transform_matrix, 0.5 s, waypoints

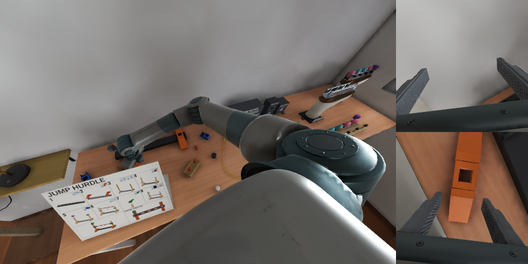R 557 73 60, 15 13 -98, 65 -76 0, 75. L 454 493 616, 83 -54 -13, -55 -82 -16, 128. Base. Head -34 53. Camera 116 -39 782, 50 -34 -80, -56 -83 0
right matrix: 0.742 0.653 0.153 0.557 0.639 -0.758 0.131 0.073 0.202 0.000 -0.979 0.060; gripper: 0.075
left matrix: 0.018 -0.554 0.832 0.454 -0.208 -0.816 -0.539 0.493 0.978 -0.163 -0.130 0.616; gripper: 0.128
base: 0.000 0.000 0.000
head: -0.600 0.920

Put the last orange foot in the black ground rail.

right matrix: 0.741 0.654 0.154 0.560 0.640 -0.757 0.134 0.076 0.204 0.000 -0.979 0.028
left matrix: 0.017 -0.554 0.832 0.454 -0.209 -0.816 -0.539 0.493 0.978 -0.164 -0.130 0.616
head: -0.598 0.919
